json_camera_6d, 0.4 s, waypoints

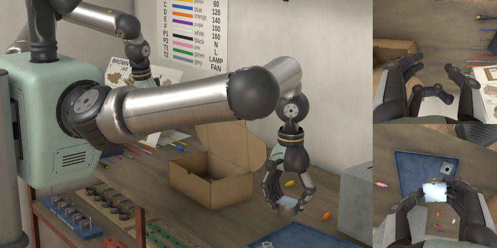R 242 185 1431, 1 96 29, -81 -16 56, 44, tips 0 -31 144, 23 24 146, 0 31 147, -23 24 146. L -113 -7 1898, 14 92 37, -53 -25 81, 44, tips 0 30 147, 23 -31 146, 0 -31 147, -23 23 93. Base. Camera 1591, -1 -96 -30
{"right": {"position": [0.242, 0.185, 1.431], "rotation": [-0.583, 0.243, -0.775, -0.812, -0.162, 0.560], "gripper": 0.044, "thumb": [0.000, -0.031, 0.144], "index": [0.023, 0.024, 0.146], "middle": [0.000, 0.031, 0.147], "ring": [-0.023, 0.024, 0.146]}, "left": {"position": [-0.113, -0.007, 1.898], "rotation": [-0.835, 0.309, -0.455, -0.532, -0.246, 0.810], "gripper": 0.044, "thumb": [0.000, 0.030, 0.147], "index": [0.023, -0.031, 0.146], "middle": [0.000, -0.031, 0.147], "ring": [-0.023, 0.023, 0.093]}, "base": [0.000, 0.000, 0.000]}

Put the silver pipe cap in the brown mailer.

{"right": {"position": [0.166, 0.135, 1.553], "rotation": [-0.682, 0.247, -0.688, -0.731, -0.256, 0.632], "gripper": 0.029, "thumb": [0.000, -0.017, 0.141], "index": [0.023, 0.019, 0.145], "middle": [0.000, 0.019, 0.145], "ring": [-0.023, 0.019, 0.144]}, "left": {"position": [-0.113, -0.007, 1.898], "rotation": [-0.835, 0.309, -0.455, -0.532, -0.245, 0.810], "gripper": 0.044, "thumb": [0.000, 0.030, 0.147], "index": [0.023, -0.031, 0.146], "middle": [0.000, -0.031, 0.147], "ring": [-0.023, 0.023, 0.093]}, "base": [0.000, 0.000, 0.000]}
